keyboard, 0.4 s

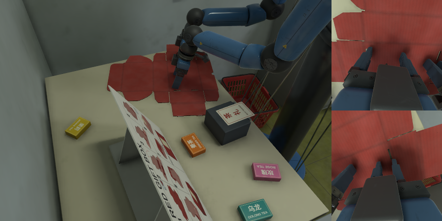R 67 719 1034, -26 97 2, 9 0 100, 31. L 47 719 888, -26 97 2, 9 0 100, 80. Base. Camera 1537, 0 72 70, 100 0 0

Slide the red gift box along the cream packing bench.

R> d2 x1 L> d1
